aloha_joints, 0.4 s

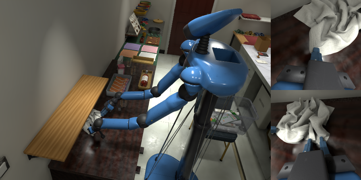R joints -11 26 59 19 -47 -17, 701 -44 22, 57 35 -75, 38 -92 -14, 27. L joints 4 35 47 25 -61 -52, 715 182 19, 41 -34 -85, -64 -77 0, 0. Torso joints 789. Base. Camera 257 1257 1247, 11 -81 -57, -98 -18 7
[0.077, 0.608, 0.827, 0.438, -1.057, -0.916, 0.00, -0.186, 0.453, 1.026, 0.335, -0.814, -0.296, 0.29, 0.789, 0.000, 0.000, 0.000]

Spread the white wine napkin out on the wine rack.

[0.099, 0.617, 0.804, 0.445, -1.058, -0.942, 0.03, -0.185, 0.463, 0.999, 0.342, -0.807, -0.302, 0.29, 0.789, 0.000, 0.000, 0.000]
